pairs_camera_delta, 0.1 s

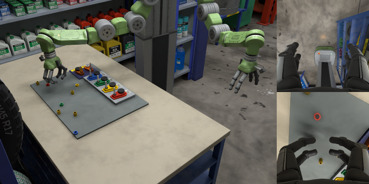R -450 -61 1496, 7 84 54, 50 -50 71, 32, tips 18 -24 131, 18 23 131, -18 24 130, -18 -23 131. L 543 -35 1390, 1 83 56, -86 30 -42, 126, tips 18 74 147, 18 -74 147, -18 -74 147, -18 74 147. Base. Camera 826, -1 -83 -55

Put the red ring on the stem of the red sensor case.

R: position x=-40 y=+11 z=+18 rotation rx=+0.7 ry=+0.6 rz=+3.5 thumb thumb_x=+0 thumb_y=+0 thumb_z=+0 index index_x=+0 index_y=+0 index_z=+0 middle middle_x=+0 middle_y=+0 middle_z=+0 ring ring_x=+0 ring_y=+0 ring_z=+0 | L: position x=+0 y=+0 z=+0 rotation rx=-0.1 ry=+0.0 rz=+0.0 | base forward=+0 left=+0 turn_left=+0.0
